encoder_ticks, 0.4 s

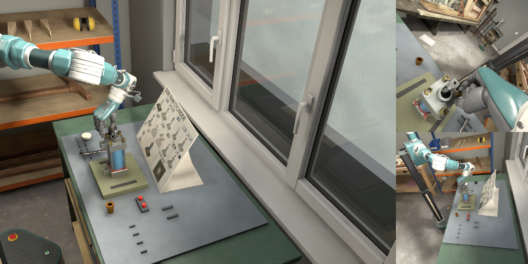R joints -49 93 17 99 106 -92 -154, 249 -446 1005, -4 3 -100, -94 33 5, 7, tips 17 32 124, 16 62 126, 6 45 69, -10 42 62, -21 41 56. Torso joints 868. Base. Camera -837 -1258 1920, 77 30 -56, 40 -92 6
1492,3107,2237,3179,3256,996,295,7,17,32,124,16,62,126,6,45,69,-10,42,62,-21,41,56,868,0,0,2048

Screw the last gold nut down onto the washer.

1491,3107,2237,3179,3257,996,295,0,3,38,125,28,57,126,6,45,69,-10,42,62,-22,41,56,868,0,0,2048
